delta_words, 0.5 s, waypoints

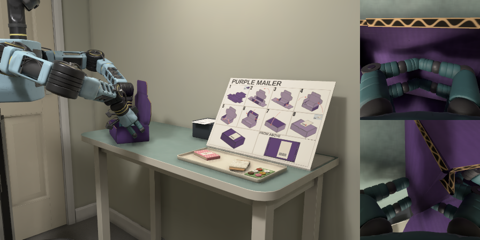R -179 293 1335, 36 79 49, -49 -28 82, 26, tips 19 -22 110, 19 21 110, -19 18 109, -19 -21 110. L -238 333 1428, 7 98 -20, -33 21 92, 0, tips 19 3 106, 19 -6 107, -19 -5 107, -19 4 106. Base. Camera 1126, 0 17 98, 100 0 0

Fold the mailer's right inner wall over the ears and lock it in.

R right 2 down 9 near 5 tipaway 6 ccw 3 tipright 3 close 24t500509495i500487492m500491494r500512493 L down 5 away 1 tipaway 0 open 1t500489491i500518484m500517485r500484486 B500500500
